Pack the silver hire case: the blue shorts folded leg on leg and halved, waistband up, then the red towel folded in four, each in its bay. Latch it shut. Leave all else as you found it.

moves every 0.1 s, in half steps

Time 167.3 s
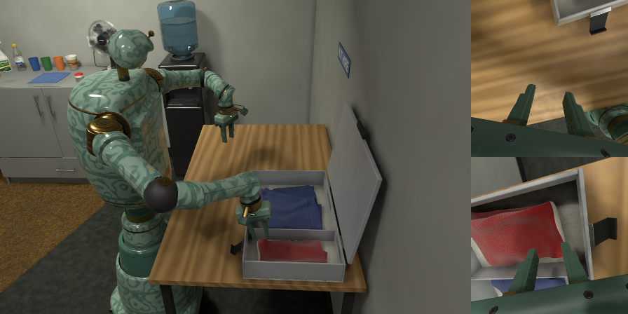C532 R509725485521598498402521507034e442649444 L480700612500600500444500417041e453651678

R559442503499500485504
R571454504498500481500
R577468503498500481500
R571480502500500484500
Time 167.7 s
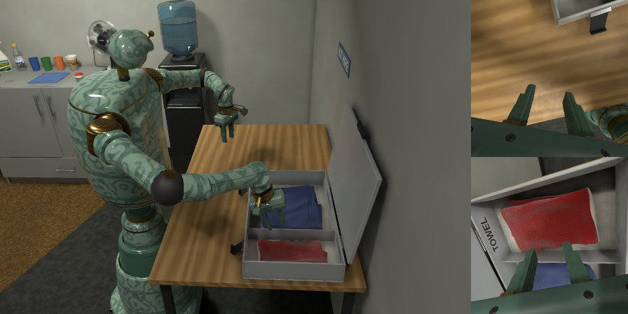C532 R523717485531595498405531507038e447646448 L480700612500600500444500417041e453651678

R563488502499500487500
R541496501498500491500
R516498500499500496503
hold
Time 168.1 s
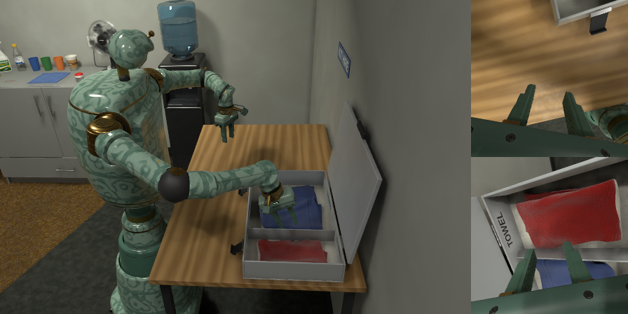C532 R532715485537593497407537506041e450647452 L480700612500600500444500417041e453651678

hold
hold
hold
R498502502 L500500500
R498514500e502508498 L500510500e504506501
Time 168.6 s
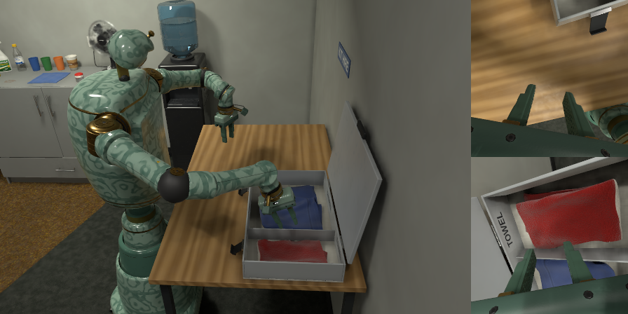C532 R532716486537593497408537506041e450647452 L480700612500600500444500417041e453651678

R500530500e505524495 L500528500e507512504
R500544500e506542493 L500544500e511522505
R502552500e506552493 L502552500e509530504
R500556500e505554495 L500556500e509536504
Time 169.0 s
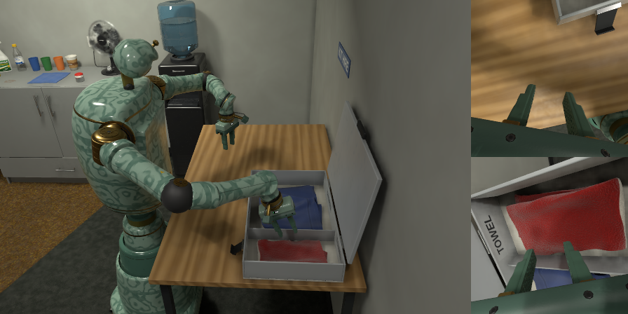C532 R532726486537593497407537506041e451655451 L480710612500600500444500417041e455656679

R498548500e506548493 L498548502e509534504
R498544500e504546491 L498544502e509536504
R500542500e506546491 L498540500e510536502
R500542500e506546491 L498540500e512536503
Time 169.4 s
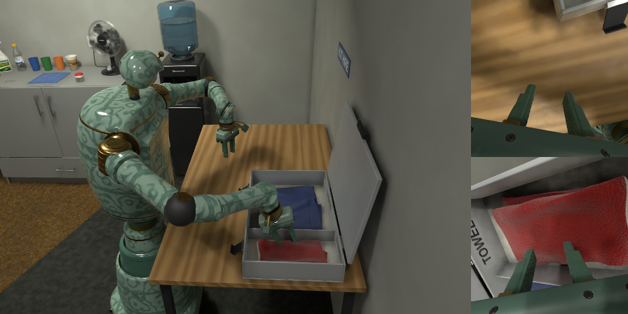C532 R532735486537593497407537506041e452665449 L480719612500600500444500417041e457663679

R498536500e505544489 L500538500e512534503
R498526500e503540486 L500528500e512528503
Re502524492 L498512502e508512502
R500498500 Le502500500
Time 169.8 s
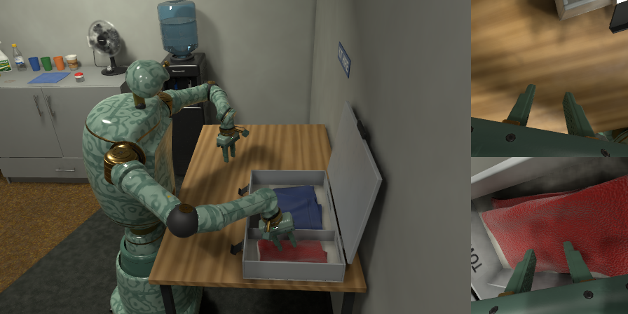C532 R532741486537593497408538506041e453673446 L480724612500600500444500417041e459669680

hold
hold
hold
R513502497502500502492
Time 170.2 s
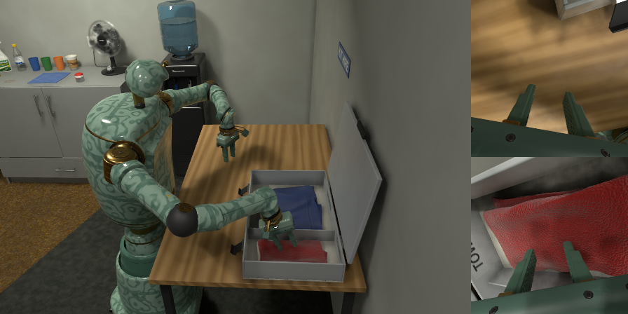C532 R532740486537593497407537506041e453672447 L480724612500600500444500417041e459668680

R524500495501500504484
R534500495500500508500
R540500497502500509490
R544500496502500509500
